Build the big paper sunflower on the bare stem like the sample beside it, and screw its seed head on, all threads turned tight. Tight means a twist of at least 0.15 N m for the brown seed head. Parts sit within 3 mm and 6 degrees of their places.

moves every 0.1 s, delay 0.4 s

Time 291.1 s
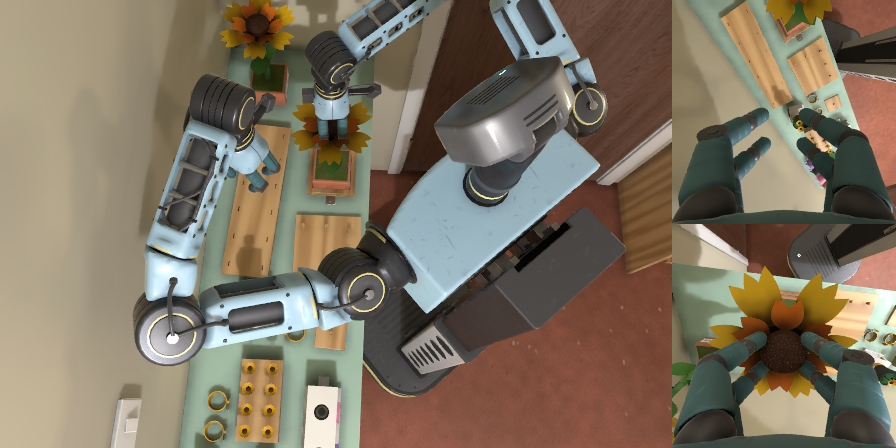C573 R503750378500600500484500401034t519475631i519525631m481525631r481475631e570678412 L467714338500600500582500443030t519523631i519477631m481477631r481523631e447688270

hold
hold
hold
Rt500505499i500492498m500491498r500508498 L502507502500502500500t500512500i500488500m500488500r500512500
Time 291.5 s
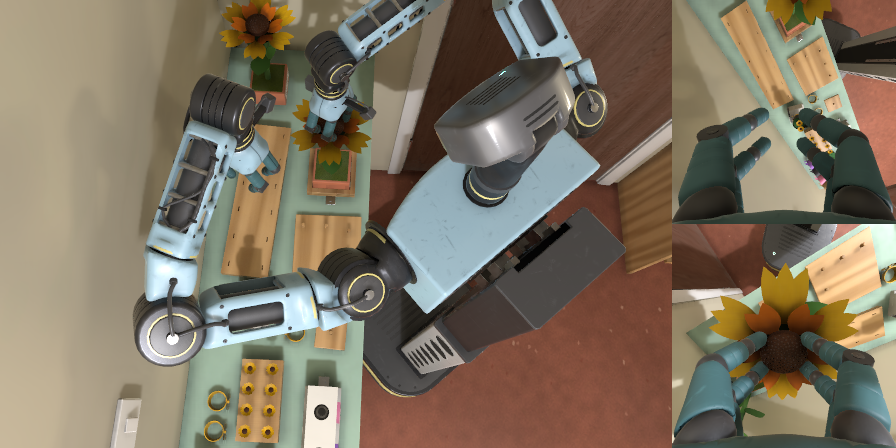C573 R503750378500600500445500416034t519475631i519525631m481525631r481475631e570676410 L467714337500600500582500443030t519523631i519477631m481477631r481523631e447688270

Rt500500499i500500499m500501500r500501500 L502517505500504500500t500524500i500477500m500476500r500524500
R501496500t500498500i500502500m500502500r500498500 L496531508500509500500t500523500i500477500m500477500r500524500
R501494500500496500500t500496500i500504500m500504500r500496500 L487541511500514500500m500484500r500516500
R501493500500476500500 L477551512501522500500e498515496
R501495499500453500500t500498500 L469557512501529500500e498517495
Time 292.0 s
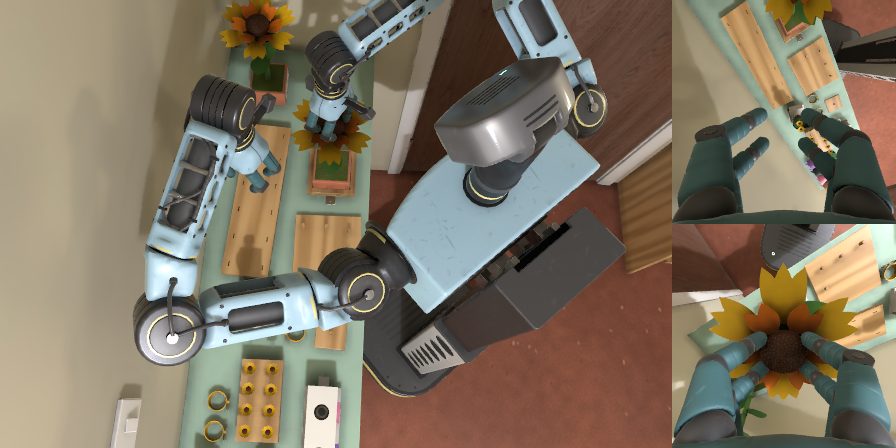C573 R503750378500600500445500417035t519474631i519526631m481526631r481474631e570676410 L468716338500600500581500442050t519534632i519467632m481468631r481532631e447689270

R502497499500435500500 L465560512501534500500
R502498500500428500500e499513507 L463561512501538501500
R502499500500426500500t499499500 L463560512501540501500
R502500500500425500500 L465560511501541502500
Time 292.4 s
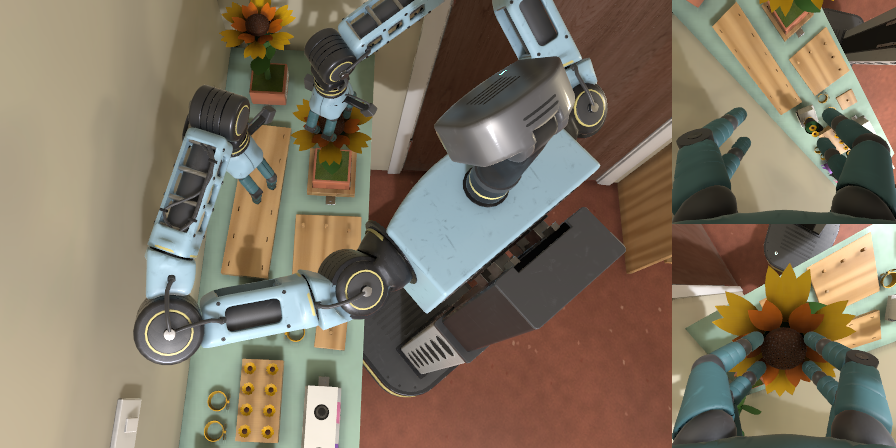C573 R503748378500600500464500407042t519471631i519529631m481529631r481470631e571677411 L461732342501600500567499426079t519548631i519452631m481453631r481547631e446694269

R502500500500425500500 L470556510500540504500
R502500500500425500500 L475552509500539508500
R502499500500425500500 L483544508500536518500
R502500500500425500500 L490538506502534529500
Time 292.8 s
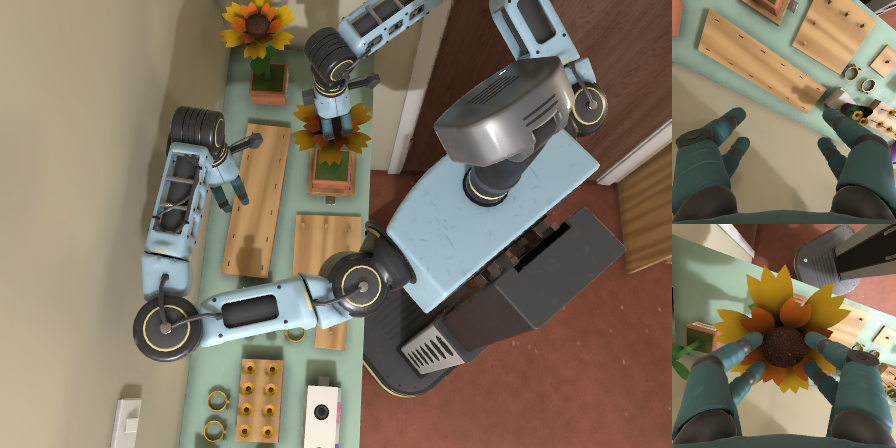C573 R503747378501600500545500411043t519470631i519530631m481530631r481470631e570681413 L449752347501600500529499404080t519548631i519452631m481452631r481548631e444699270

R502499499500425500500 L498531505506531538500
R502500499500425500500e498510502 L504526504510528541500
R501499499500425500500 L508520504514526540500
R501500500500425500500 L511517503516525538500e503516489
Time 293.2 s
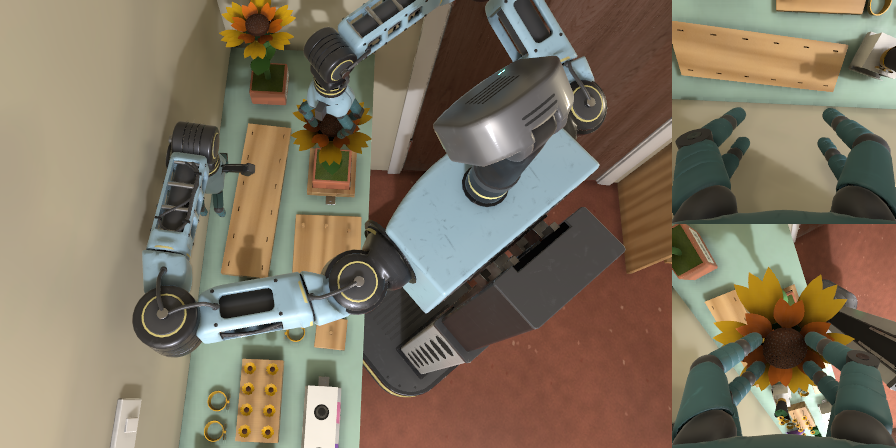C573 R503748378501600500597499476044t518470631i519530631m481530631r481470631e570686415 L441768349485599502487500401080t519548631i519452631m481452631r481548631e444703273

R501500500499425500500 L514513503518524535500
R501500500499425500500 L517511502520523532500
R502500500499425500500 L519509502522523530500e508526483
R502499500500425501500 L521507501523523529500e509528484
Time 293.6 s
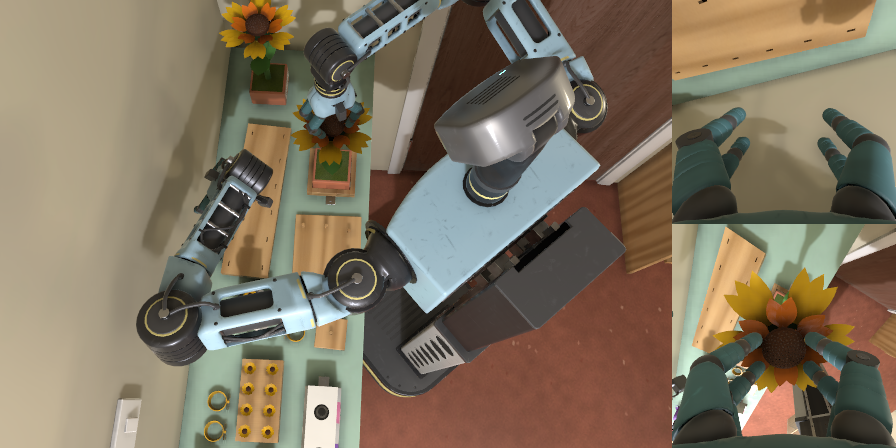C573 R503747378501600501575499566044t518470631i519530631m481530631r481470631e569689416 L441777351444578528455499411080t519548631i519452631m481452631r481548631e444708270

R502499500500425500500 L523505500525523528500e509527485
R501499500500425500500 L527503500527524527500e508526491
R501500500500425500500 L533502500528526523500e508525493
R501500500500425500500 L540499501527530519500e507520495
